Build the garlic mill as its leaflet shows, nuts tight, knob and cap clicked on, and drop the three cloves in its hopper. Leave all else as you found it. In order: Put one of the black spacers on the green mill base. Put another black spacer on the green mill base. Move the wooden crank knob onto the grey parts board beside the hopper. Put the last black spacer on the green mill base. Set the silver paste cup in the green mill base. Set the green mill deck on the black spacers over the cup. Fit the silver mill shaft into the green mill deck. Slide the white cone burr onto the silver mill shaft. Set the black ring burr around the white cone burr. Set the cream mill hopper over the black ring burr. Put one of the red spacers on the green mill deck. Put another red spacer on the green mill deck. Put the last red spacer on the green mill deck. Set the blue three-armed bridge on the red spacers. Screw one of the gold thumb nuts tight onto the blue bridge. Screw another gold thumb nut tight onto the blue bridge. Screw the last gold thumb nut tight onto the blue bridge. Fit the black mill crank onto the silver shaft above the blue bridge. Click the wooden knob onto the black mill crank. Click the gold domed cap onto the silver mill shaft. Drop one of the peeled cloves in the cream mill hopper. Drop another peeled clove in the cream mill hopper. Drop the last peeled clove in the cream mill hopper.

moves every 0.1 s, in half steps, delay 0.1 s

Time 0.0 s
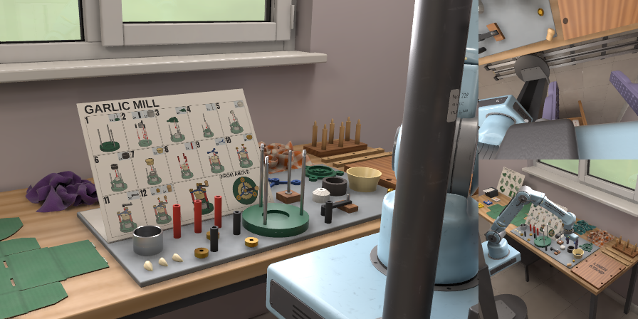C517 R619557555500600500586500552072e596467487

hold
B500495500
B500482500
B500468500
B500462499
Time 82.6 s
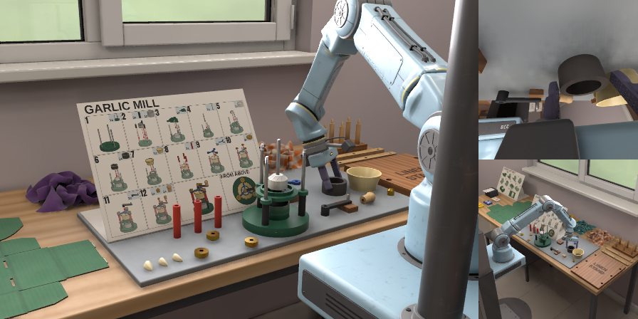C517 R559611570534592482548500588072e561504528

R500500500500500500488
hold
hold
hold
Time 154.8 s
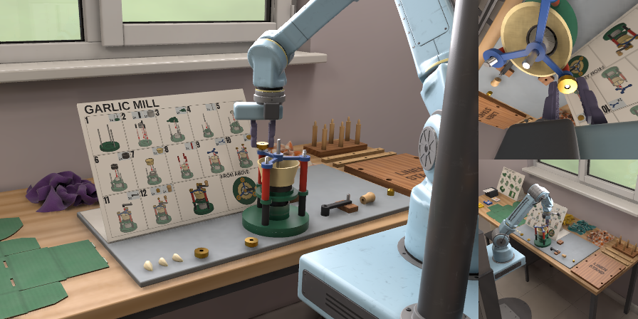C517 R516576537500600499400500502026e574475509

R497500488500608498500
R495500489500608498500
R494500491500610498500
R492500492500608498500
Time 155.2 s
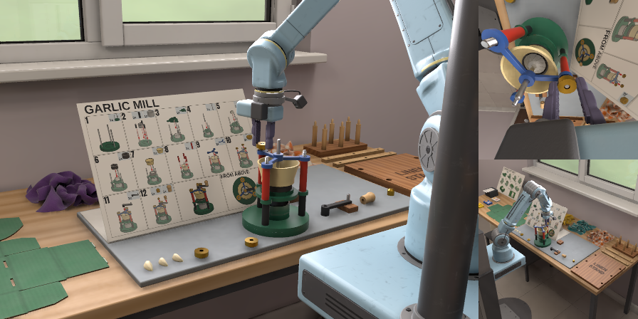C517 R515576534499600500433500574025e567470503

R490500494500612498500
R489500496498616498500
R487502499498614498500
R488502503498616498500
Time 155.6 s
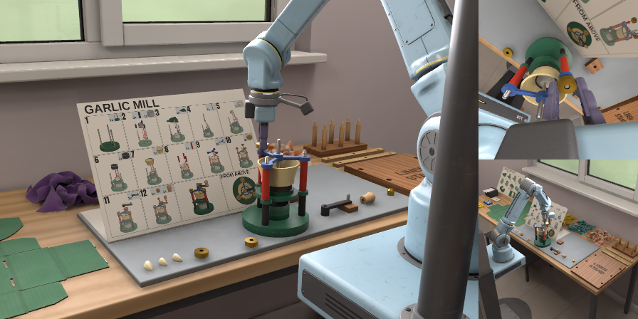C517 R513576533499600500509500600025e560468497

R491502504500600498500
R495502503500572498500
R497502503500548500500
R498500502500540500500
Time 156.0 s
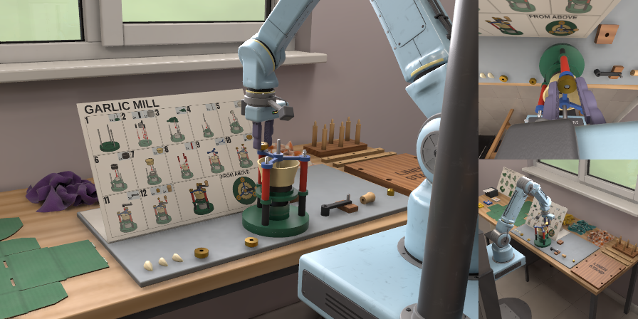C517 R511576534500600501573500569025e553468493

R498502502500538500500
R498502502500536500500
R497502505498552500500
R498502509498582500500
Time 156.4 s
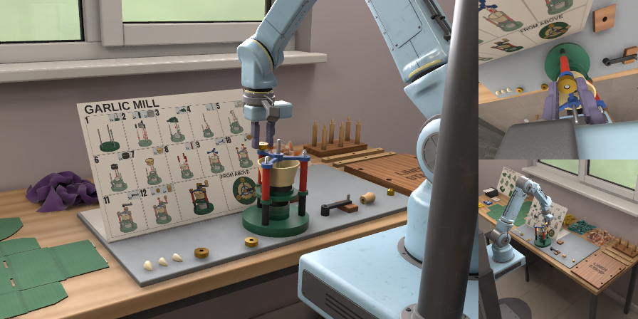C517 R510576535500600501589500545025e550468492

R498502511500606500500
R501502512500614498500e471506488
R503502512500614498500
R506502511500616500500
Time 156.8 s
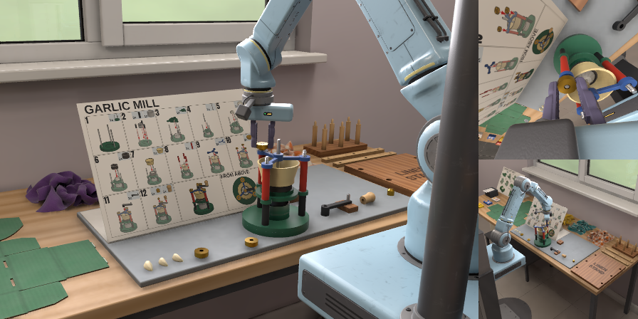C517 R510576537500600501597500474025e544469489

R508502510500616500500
R510502510500616500500
R512502508500616500500
R513502503500616498500
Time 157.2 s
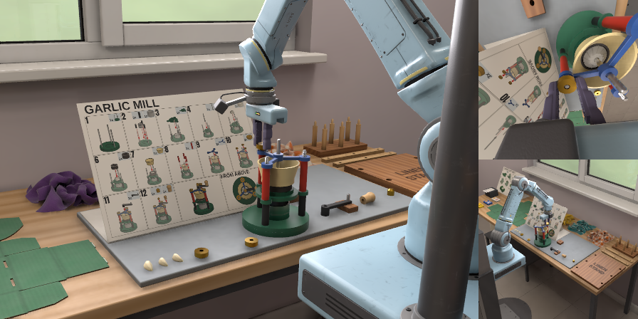C517 R511576539500600500543500410025e538470485

R513502501500594498510
R506502501500548500500
hold
hold
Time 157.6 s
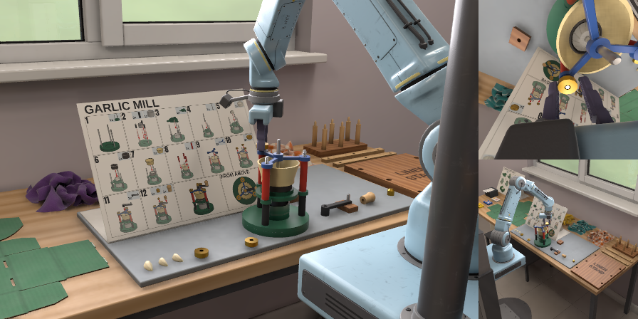C517 R513576540501600500480500402035e533471482

R498500502500494500500
R499500506500484500500
R495500507500460500500
R490500502500424500500
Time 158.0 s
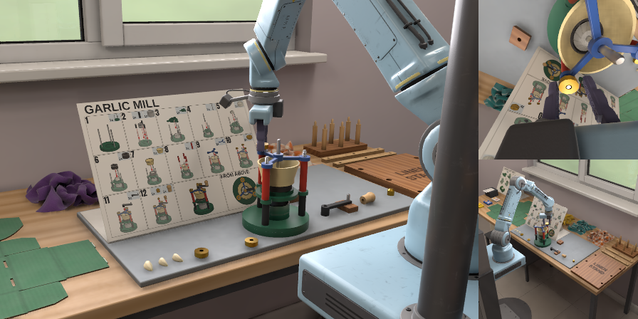C517 R513576540500600500484500401035e533472482

R485498497500398500500
R484498493500390500500
R486500491500388500500
R489500488500388500500
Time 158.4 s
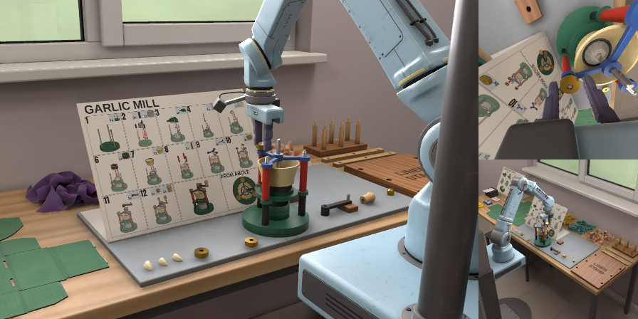C517 R511576540501600500550500413035e538471486

R491500488500388500500
R495500485500390500500
R498500484500388500500
R502500483500390500500
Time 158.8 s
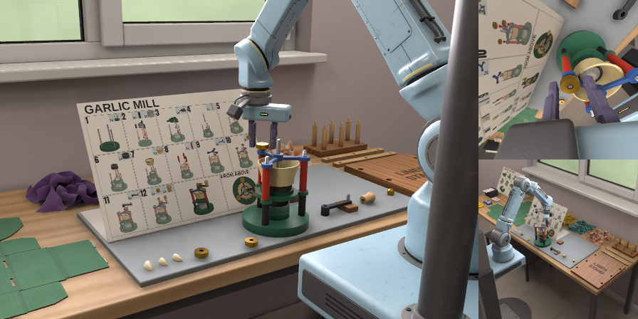C517 R509576537501600501598500479035e544469489

R505500485498390500500e539496520
R507500484498390500500
R510500488500388502500
R512500489500390502500
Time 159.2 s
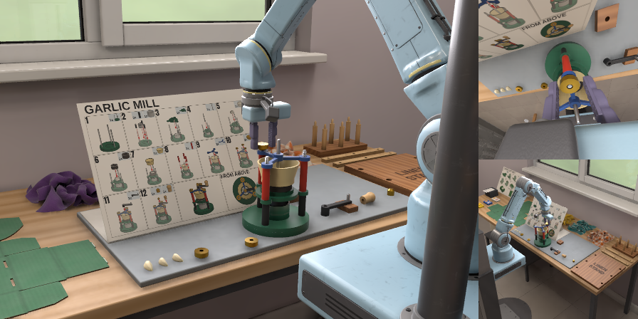C517 R510576534500600500581500559035e551468493

R515500493500388500500
R516500497500388500500
R516500498500392500500
R517500502500390500500
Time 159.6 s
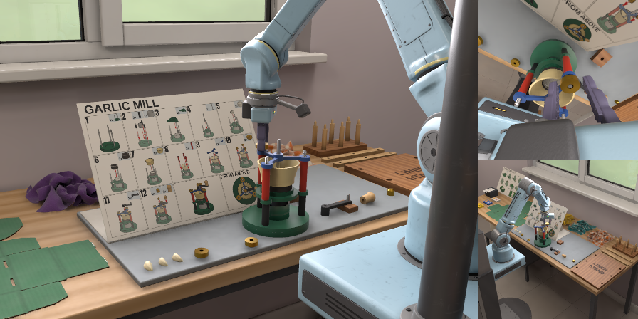C517 R512576532500600500510500599035e559468497

R516500507500390500500
R514500509500388500500
R511500512500392502500
R509500512498394502500
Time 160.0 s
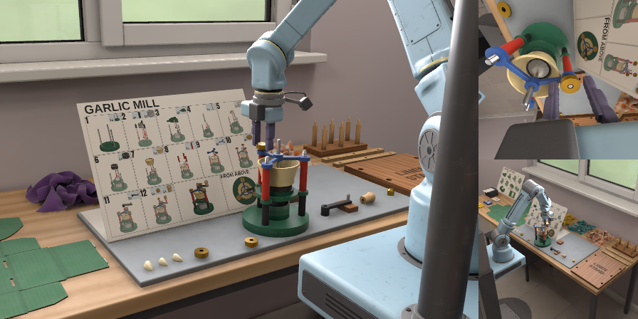C517 R516576533500600500433500575035e567470502

R505500515498394500500
R502500516500394500500
R499502515500406500500
R496500509500434500500
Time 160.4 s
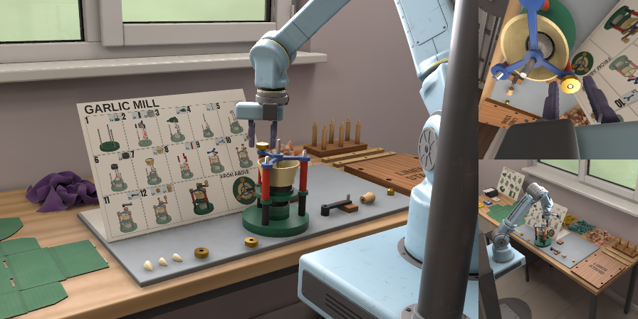C517 R517576536500600499400500504035e573474508

R493500504500464500487
R496500499500486500500
hold
hold
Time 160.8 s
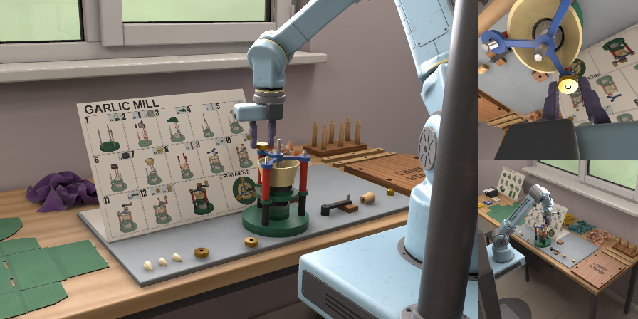C517 R516576538501600499404500471028e575476510

hold
R500500500500500500493
R500500500500500500504
hold
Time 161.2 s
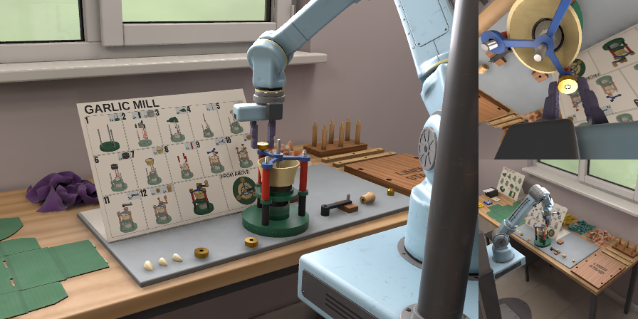C517 R516576538501600499404500471027e575476510

hold
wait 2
R501500496500544500500
R502500489500588500500e488484482
R499500488500604500500
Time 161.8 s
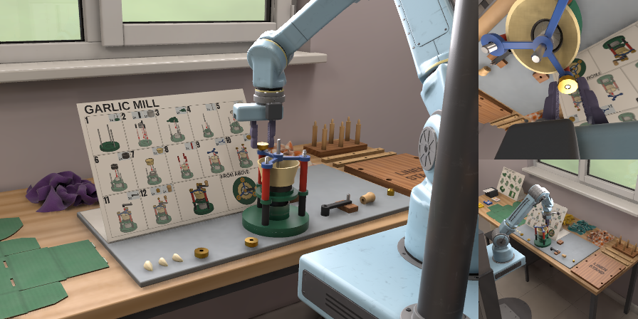C517 R516576537500600499401500483027e574475509

R497500488500604500500
R495500489500608500500
R494502489500610498500
R492502492500612498500
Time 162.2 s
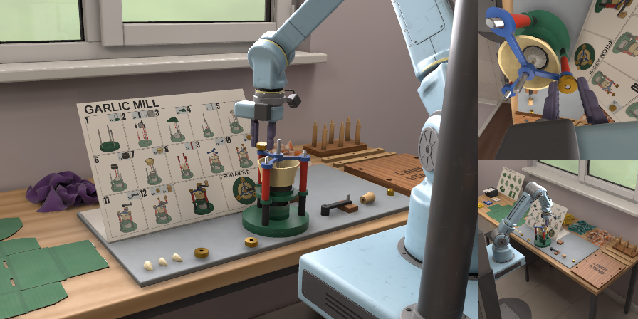C517 R516576535499600499418500557027e569472504

R490502494500610498500
R489502496500610498500
R489502498500614498500
R488502501500616498500
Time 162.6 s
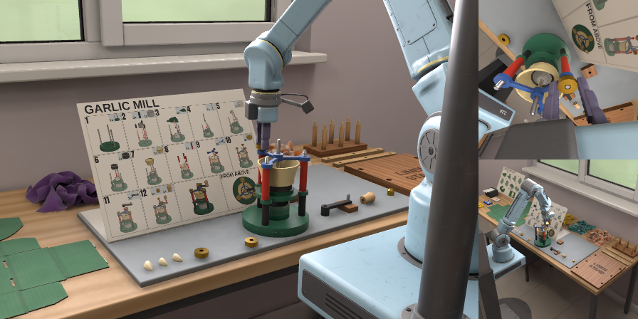C517 R513576533499600500487500599027e561469499

R488502503500616500500
R491502504500602500500
R495502503500574500500
R498502502498548498500
